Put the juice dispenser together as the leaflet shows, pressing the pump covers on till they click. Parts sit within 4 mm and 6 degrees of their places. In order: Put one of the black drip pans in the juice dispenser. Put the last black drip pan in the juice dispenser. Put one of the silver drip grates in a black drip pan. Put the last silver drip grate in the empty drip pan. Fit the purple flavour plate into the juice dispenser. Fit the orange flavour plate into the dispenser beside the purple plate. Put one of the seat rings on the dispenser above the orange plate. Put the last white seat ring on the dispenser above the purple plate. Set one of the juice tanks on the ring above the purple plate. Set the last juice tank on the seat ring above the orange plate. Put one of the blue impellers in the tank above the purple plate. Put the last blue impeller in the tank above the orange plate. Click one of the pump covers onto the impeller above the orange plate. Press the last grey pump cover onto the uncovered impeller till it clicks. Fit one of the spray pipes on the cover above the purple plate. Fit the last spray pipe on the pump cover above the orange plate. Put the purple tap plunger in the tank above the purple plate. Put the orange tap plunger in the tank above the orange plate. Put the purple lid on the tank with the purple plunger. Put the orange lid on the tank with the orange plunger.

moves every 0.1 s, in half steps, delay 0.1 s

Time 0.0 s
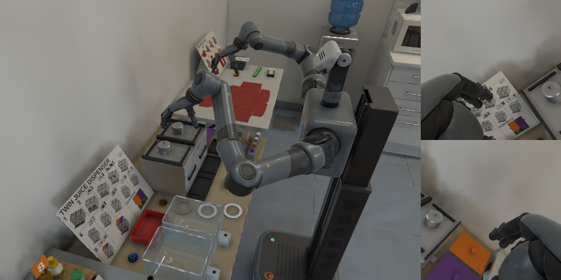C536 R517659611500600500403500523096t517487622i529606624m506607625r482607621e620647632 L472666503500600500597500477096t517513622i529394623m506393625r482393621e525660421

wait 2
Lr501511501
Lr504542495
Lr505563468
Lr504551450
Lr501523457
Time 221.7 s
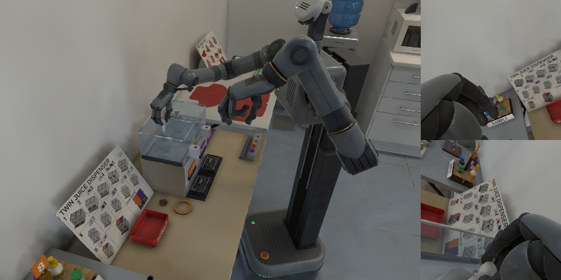C536 R447691543498600495429496430013t517531623i525562625m506560624r486543556e522665628 L518609423491600500600509501034t516479623i526428625m506428624r487460567e601635418

Rt501511497i499492497m500496498
hold
hold
R502508501501502504500
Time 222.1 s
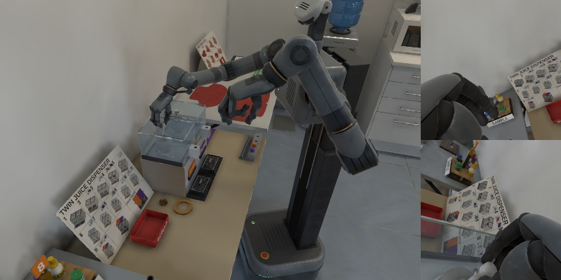C536 R446693543498600495428495431013t517531623i525561624m506560624r486543556e523666628 L518609423491600500600509501034t516479623i526428625m506428624r487460567e601635418

R502516501500502506500
R502516501
R500510500
R500510500
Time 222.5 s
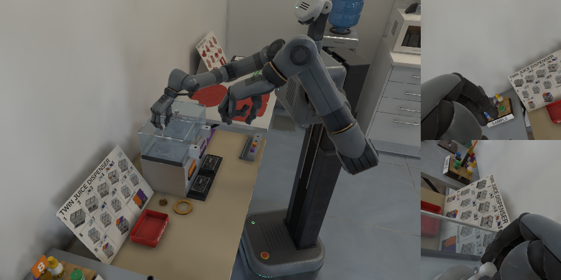C536 R446695543495600495428493431013t517531623i525561624m506560624r486543556e524668628 L518609423491600500600509501034t516479623i526428625m506428624r487460567e601635418

R502510501
R502506501
R500502500
hold
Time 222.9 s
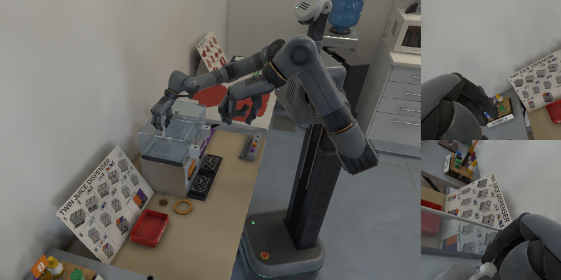C536 R446697543495600496428493431013t517531623i525561624m506560624r486543556e524669628 L518609423491600500600509501034t516479623i526428625m506428624r487460567e601635418

hold
R500508500
R500518500
R500520500
R500512500
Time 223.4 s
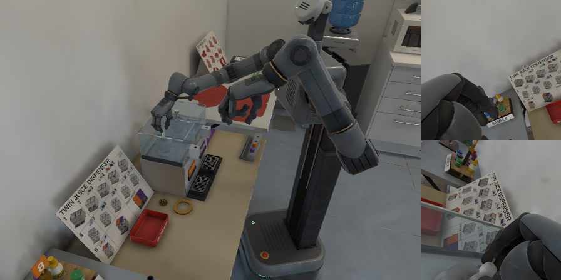C536 R446700543495600495428493431013t517531623i525561624m506560624r486543556e525670628 L518609423491600500600509501034t516479623i526428625m506428624r487460567e601635418

R500506500
Rt501513497
Rt502515495i499491497m500495498
R499504502t502517495m500494498
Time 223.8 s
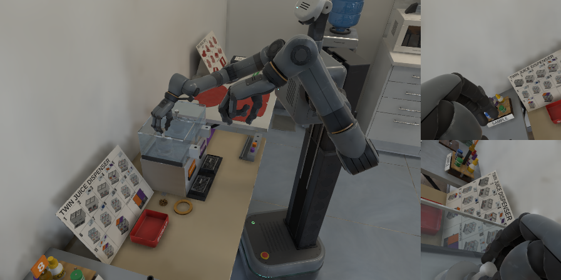C536 R446700543495600495428493431013t516531623i525561624m506560624r486543556e525670628 L519609423491600500600509501034t516479623i526428625m506428624r487460567e601635418

Rt502513496i499492498m500495498
R499502502t500504499i500497499m500498499
Rt500499500i500501500m500501500
Rt500498500
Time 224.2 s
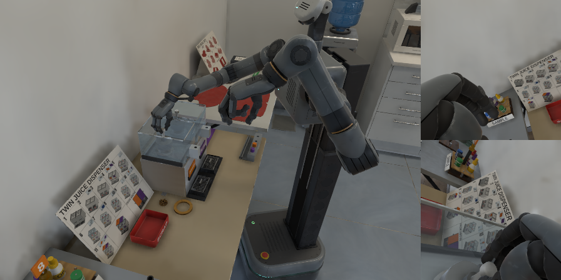C536 R446700543495600495428493431016t516530623i525563625m506561624r486543556e525670628 L519609423491600500600509501034t516479623i526428625m506428624r487460567e601635418

Rt500498500i500502500m500502500
Rt500498500i500502500m500503500
R500500500t500495500i501506500m500508500r500499502
Rt500495500i501506500r500499505
Rm500505500r500497506
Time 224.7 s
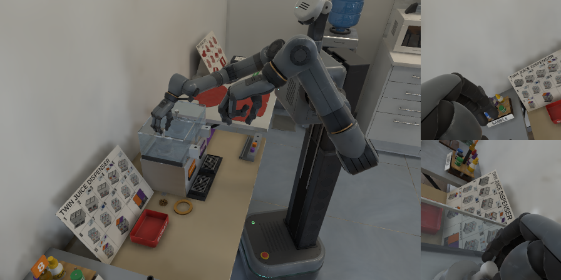C536 R446701543495600496428493431022t516527623i525565625m506565624r486543557e525670628 L518609423491600500600509501034t516479623i526428625m506428624r487460567e601635418

Rr500498506
Ri500501500r500499505
Rr500500504
hold
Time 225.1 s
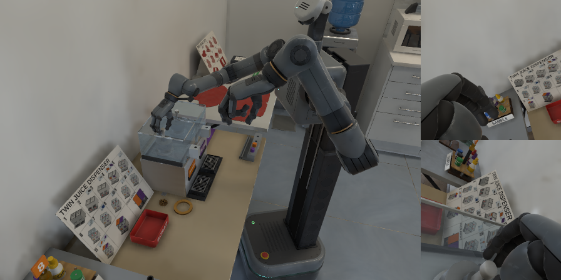C536 R446700543495600496428493431030t516523623i526570625m506570624r487540564e525670628 L518609423491600500600509501034t516479623i526428625m506428624r487460567e601635418

Rm500501500
hold
hold
Lt500502501i500497501m500501500
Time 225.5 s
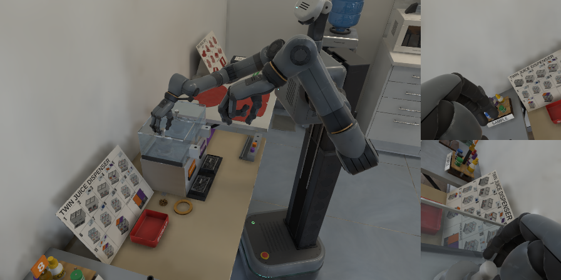C536 R446700543495600496428493431031t516523623i526570625m506571624r487540566e525670628 L518609423491600500600509501034t516479623i526428625m506428624r487460567e601635418

Lt500510502i501488502m500513492
Lt500522501i502476501m500522477
Lt501529499i503474499m500525461
Lt501524497i502480497m500514462
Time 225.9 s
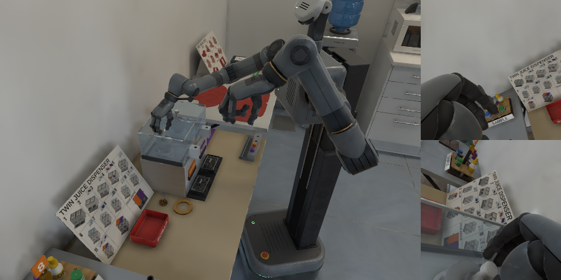C536 R446700543495600496428493431031t516523623i526570625m506571624r487540566e525670628 L518609423491600500600509501049t516494625i527410627m506447608r487460567e601635418

hold
Lm500501490
hold
hold
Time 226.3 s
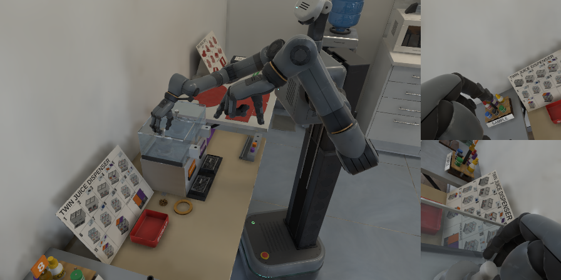C536 R446700543495600496428493431031t516523623i526570625m506571624r487540566e525670628 L518609423491600500600509501070t517512622i529395624m506456576r487460567e601635418

R502484501 L498520506507502498500t500497501i500504501m500500499
R501466502 L494544513516504496500t500491502i499510501
R502450509 L489566518522504496500t500489502i499511501
R507438519500502500500 L483582526527506493500t500489501i499511500
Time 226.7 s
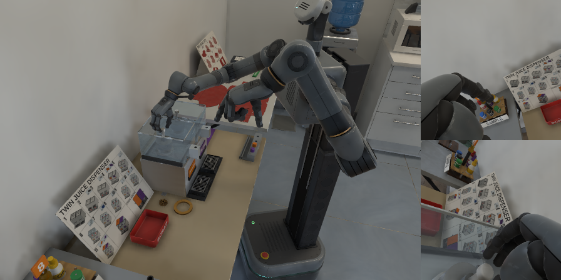C536 R447697543495600495428493431031t516523623i526570625m506571624r487540566e525669628 L518614424492600506600508500064t517509623i528401625m506456575r487460567e601638418

R516434540500504500500 L477590537529508491500t500489500i499511500
R523434562500506500500 L472588548531508492500t500491500i499511500
R527440578500508500500 L466576563527506491500t500491500i499511500
R529448584500508500500 L461562576522504494500t500491500i499511500
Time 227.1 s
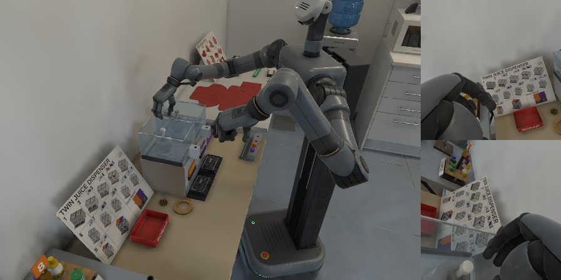C536 R450681553494600496425493434031t516523623i526570625m506571624r487540566e527663639 L512635435500595531600501496041t517494624i527417625m506456575r487460567e600654422

R530458589 L459546584518504495500t500492500i500505500
R527462590501504498500 L457534590514504495500t500493499i500506499
R527466592501504498500 L458528594511502497500t500493499
R528472595501504498500 L460528595511500499500t500502500i500505500
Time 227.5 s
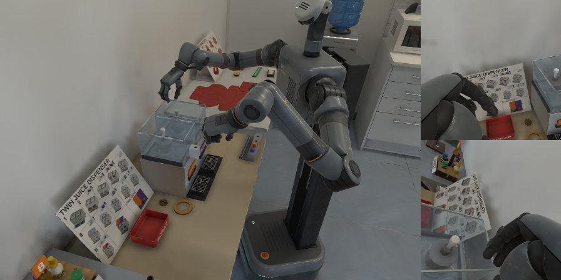C536 R456672573494600496423492437031t516523623i526570625m506571624r487540566e538659652 L503645454506591542600497492026t517484624i526426625m506456575r487460567e594657423

R530476597501504498500 L464530596511502499500t500502500i500504500m500500498r500500498
R530476595500506500500 L470532597511502499500t500497500i500500501m500499500r500500501
R530478595500508500500 L474536597509500498500i500502500m500500499r500500499
R530478595501512498500 L478540596509500498500t499498500i500498500m500500501r500500501
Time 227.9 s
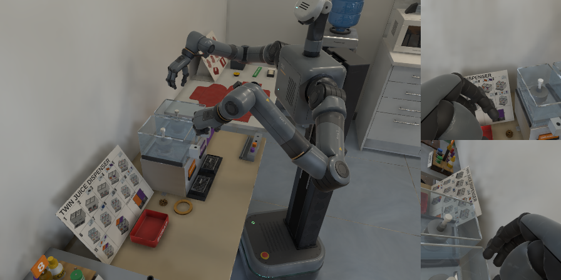C536 R462667591493600496420492440031t516523623i526570625m506571624r487540566e548655661 L496651473508587548599496491024t517484624i526430625m506456574r487460566e589658424

R532478596501516498500 L485544595509502498500t499498500
R533476594500518500500 L492550593509502498500t500499500
R538474591500522500500 L498556591509502498500
R541474588500522500500 L506562586509500498500
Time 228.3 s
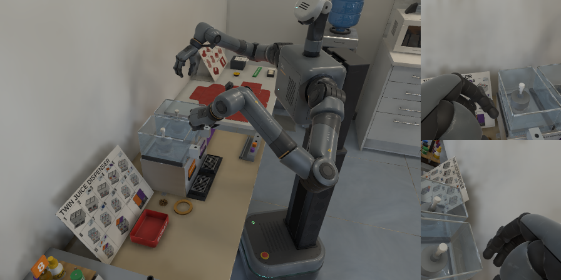C536 R469661612493600496414492449031t516523623i526570625m506571624r487540566e563655667 L493660495511584554599494489021t517480624i526428625m506456575r487460567e582663428

R540474581501520498500 L513566582509500498500
R537476572501516498500 L520572578509502498500
R529482553500512500500 L526574571507502498500
R521488537500508500500 L532578567507500498500
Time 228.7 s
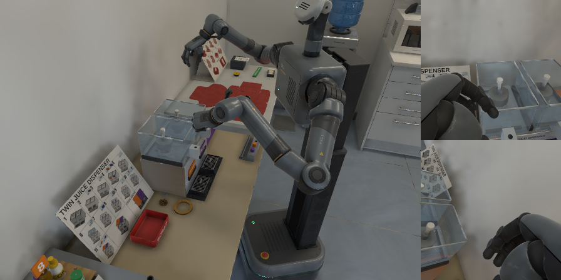C536 R478655631492600497408491463031t516523623i526570625m506571624r487540566e575660667 L496677516513579560599493487021t517480624i526428625m506456575r487460567e583674435

R509494519 L537578562507500498500
L542582559507502498500
R500500500 L545582558
L548582554504502499500
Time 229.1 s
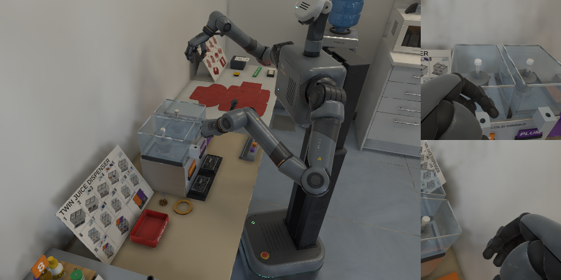C536 R480654634492600497407491465031t516523623i526570625m506571624r487540566e575660667 L505694530515576563599492486021t517480624i526428625m506456575r487460567e590684441

L550580553504502499500
L552580551504500499500
L555580550505500497500
L556578552505500497500
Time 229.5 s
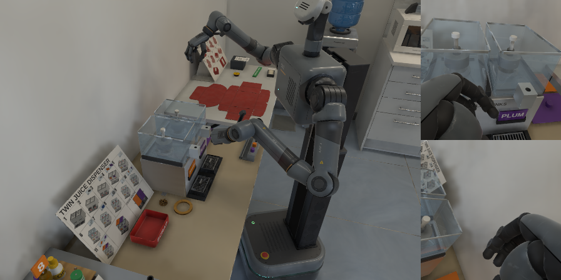C536 R480654634492600497407491465031t516523623i526570625m506571624r487540566e575660667 L516712542516574566598491485021t517480624i526428625m506456575r487460567e602691449

L556576552504500499500
L558574553504502499500
L560572555
L561570558502500499500
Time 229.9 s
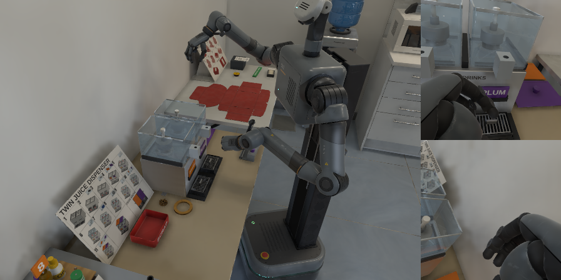C536 R480654634492600497407491465031t516523623i526570625m506571624r487540566e575660667 L527727552518572568598491484021t517480624i526428625m506456575r487460567e610695455

L561566560502500499500
L562564562502500499500
L561556566502500499500
L560552570502500499500
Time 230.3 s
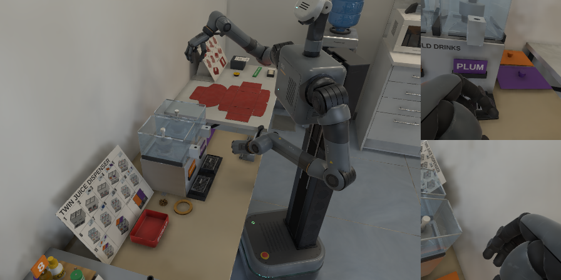C536 R480654634492600497407491465031t516523623i526570625m506571624r487540566e575660667 L543743567519570569598490483021t517480624i526428625m506456575r487460567e624699471

L554542568
L547530562
L536520549
R500500500 L526514540502500501500
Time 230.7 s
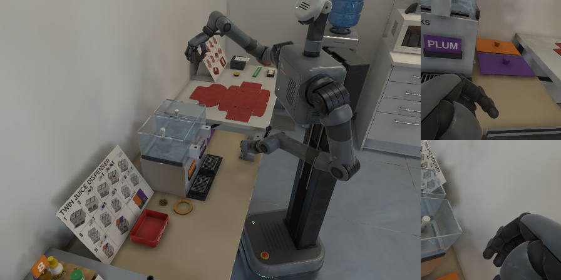C536 R480654634492600497407491465031t516523623i526570625m506571624r487540566e575660667 L554751582519569570598490483021t517480624i526428625m506456575r487460567e632698484

L520508532
L517506527
L510504517
L503500505
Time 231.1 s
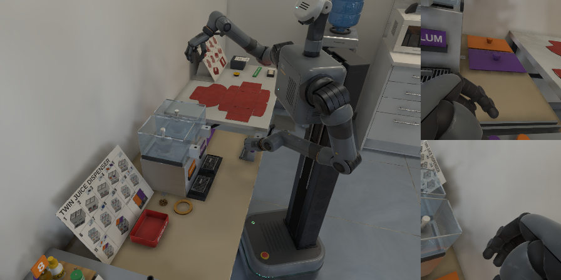C536 R480654634492600497407491465031t516523623i526570625m506571624r487540566e576660667 L558753589519569570598490483021t517480624i526428625m506456575r487460567e635698490

hold
hold
hold
hold
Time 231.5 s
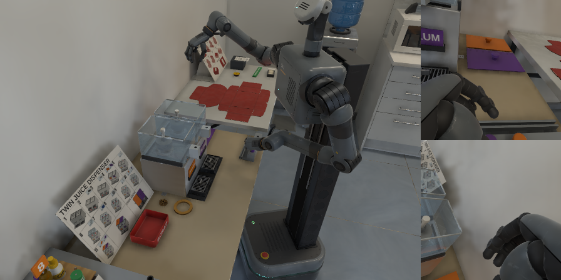C536 R480654634492600497407491465031t516523623i526570625m506571624r487540566e576660667 L558753589519569570598490483021t517480624i526428625m506456575r487460567e635698490

L500516500
L498530501
L496536499
L498536499t500497500i500503500
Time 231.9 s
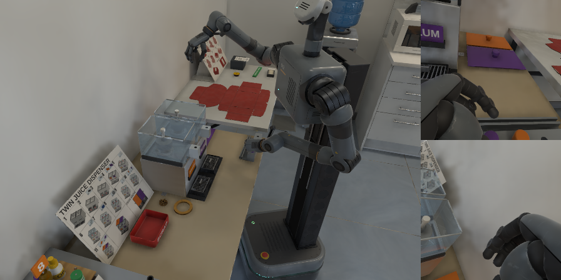C536 R480654634492600497407491465031t516523623i526570625m506571624r487540566e576660667 L558758589519569570598490483021t517480624i526428625m506456575r487460567e633698491

L500534500t500492500i499508500
L500528500t500493500
L501516498t500493499i499507499m500500499r500500499
Lt500499500i500502500m500500501r500500501
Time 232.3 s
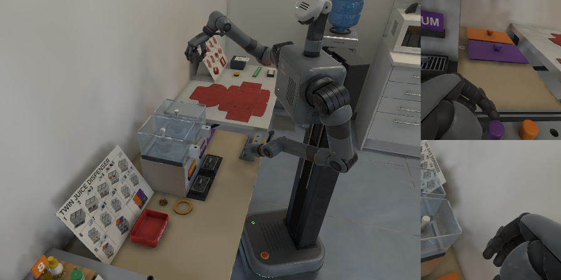C536 R480654634492600497407491465031t516523623i526570625m506571624r487540566e576660667 L558764589519569570598490483011t517473624i525435625m506456575r487460567e632699492

Li500502500m500500501r500500501
Lt501491498i499511497m500500499r500500499
L500498500t502481494i499520492m500500497r500500497
L500486500t502476491i498524489
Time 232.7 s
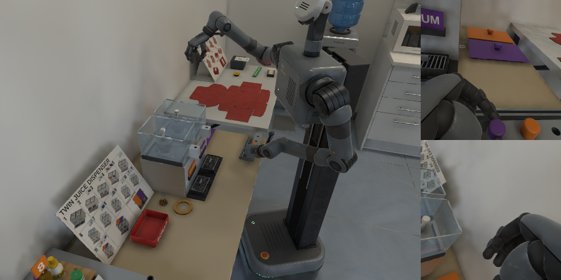C536 R480654634492600497407491465031t516523623i526570625m506571624r487540566e576660667 L558765589519569570598490483009t517472623i525437625m506456575r487460567e632699492

L500472500t503477492m500500497r500500497
L500460500t504476492i498523490m500500497r500500497
L500454500t506477492m500500497r500500497
L500460500m500500497r500500497
